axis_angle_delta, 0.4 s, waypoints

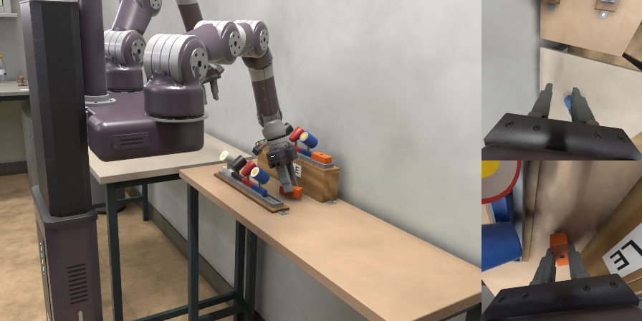R 500 -6 36, 18 -33 -93, 87 49 -1, 27. L 445 442 240, 28 19 -94, -96 2 -28, 37. Base. Camera -289 -1058 507, 48 83 -29, 87 -50 3

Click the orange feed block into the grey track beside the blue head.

right position: -1.7 -0.7 2.1; rotation: 0.07 0.45 0.89 24.7; gripper: 0.0
left position: 0.0 0.0 0.0
base: 0.0 0.0 0.0
